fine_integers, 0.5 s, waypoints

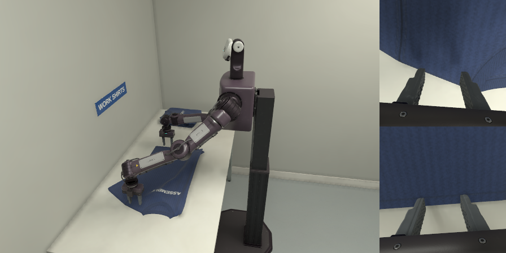R 570 -241 844, 0 0 -100, 100 0 0, 50. L 569 386 844, 0 0 -100, -100 0 0, 50. Base. Camera -30 1402 1909, 22 -86 -47, -97 -23 -4
56953,-24104,84418,22164,22241,10,4975,56877,38567,84360,-22261,22160,-50,4961,0,0,0

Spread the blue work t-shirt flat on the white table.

56989,-24177,82463,22171,22243,0,4975,56830,38385,82404,-22256,22166,-53,4961,0,1,0
